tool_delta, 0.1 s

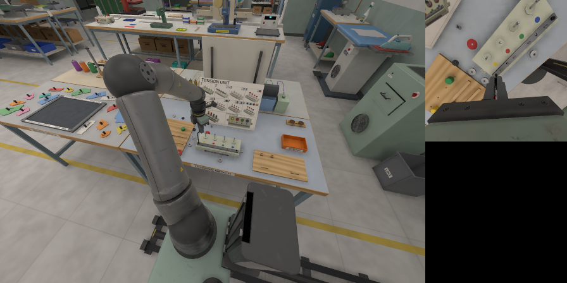R -65 592 578, 3 100 -1, 56 -2 -83, 4. Base. Camera 736, 0 77 64, 100 0 0

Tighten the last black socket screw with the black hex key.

R500502500500500509498 B500500500
